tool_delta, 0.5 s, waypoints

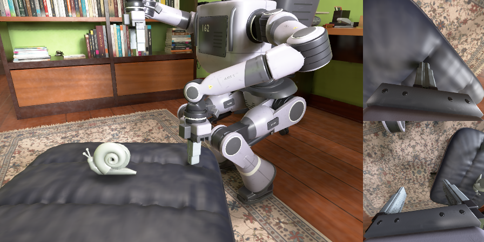R -170 78 990, 0 100 0, 41 0 -91, 94. L 35 379 659, -3 100 -7, 54 -4 -84, 0. Camera 806, 0 36 93, 100 0 0

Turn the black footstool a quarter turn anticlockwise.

R500500501500500500500 L503477514499501490499
